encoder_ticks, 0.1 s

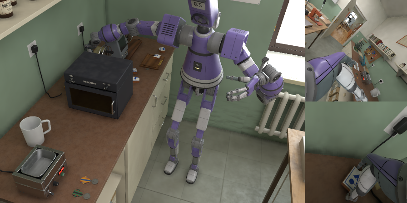R joints -41 67 40 45 61 -52 71, 23 -827 25, 1 6 -100, -45 -89 -6, 57, tips 15 -3 124, 15 96 125, 6 43 74, -10 40 66. L joints 31 47 29 125 88 -70 77, 437 256 421, 27 -95 -17, -95 -29 11, 96, tips 15 12 123, 21 -106 124, 4 -106 125, -13 -107 122. Torso joints 496. Base. Camera 1584 385 1205, -71 -31 -63, -43 90 4
1579,2811,2509,2562,2741,1454,2851,57,15,-3,124,15,96,125,6,43,74,-10,40,66,2401,2587,2377,3467,3049,1249,2926,96,15,12,123,21,-106,124,4,-106,125,-13,-107,122,496,0,0,2048

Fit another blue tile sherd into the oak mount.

1596,2812,2490,2551,2743,1460,2847,57,15,-3,124,15,95,125,6,43,74,-10,41,65,2401,2587,2377,3466,3049,1249,2925,96,15,12,123,21,-106,124,4,-106,125,-13,-107,122,496,0,0,2048
